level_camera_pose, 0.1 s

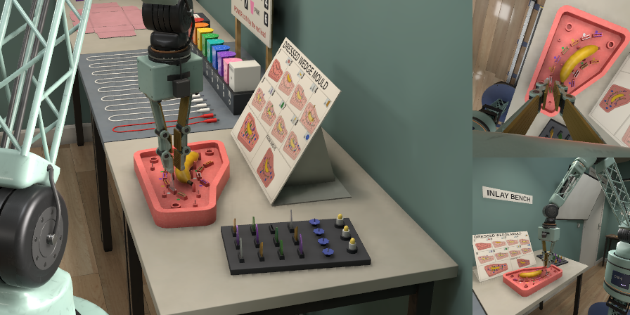R -139 747 1589, 0 100 1, 86 0 51, 14. Base. Camera 1653, 0 42 91, 100 0 0
R465687647500600501586500551014 B500500500

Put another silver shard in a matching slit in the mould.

R472682643500600500588500547014
